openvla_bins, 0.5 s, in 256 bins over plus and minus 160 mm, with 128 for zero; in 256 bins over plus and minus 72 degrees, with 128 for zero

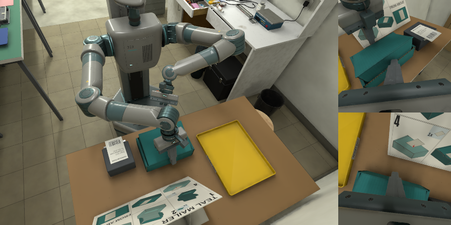R 18 215 867, 8 75 66, -86 38 -33, 0. L -49 69 936, -20 98 9, -98 -21 6, 0. Base. Camera 897, 7 -57 -82

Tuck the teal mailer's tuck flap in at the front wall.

122 130 116 128 127 128 28 124 120 133 128 128 128 0 128 128 128
